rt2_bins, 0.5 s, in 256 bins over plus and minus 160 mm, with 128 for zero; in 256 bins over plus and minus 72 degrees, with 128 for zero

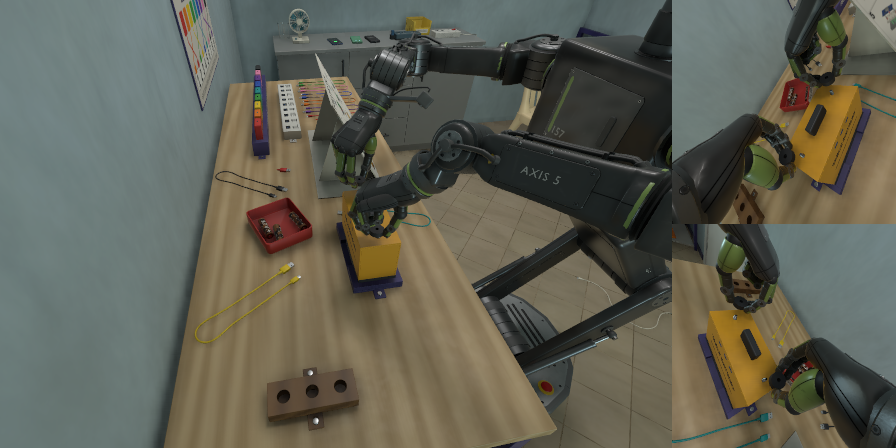R 520 -83 160, -1 1 -100, 83 56 0, 20, tips 15 28 124, 24 63 126, 6 62 125, -10 42 60, -21 41 54. L 519 82 158, 0 0 -100, -82 57 0, 18, tips 15 -31 124, 24 -64 125, 6 -64 125, -10 -43 56, -22 -42 51. Base. Camera 671 503 566, -13 -73 -67, -98 18 0

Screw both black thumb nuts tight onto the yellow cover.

0 126 132 124 128 128 128 243 128 128 128 128 128 128 128 128 128 128 128 128 128 128 128 126 125 126 128 128 128 246 128 128 128 128 128 128 128 128 128 128 128 128 128 128 128 128 128 128
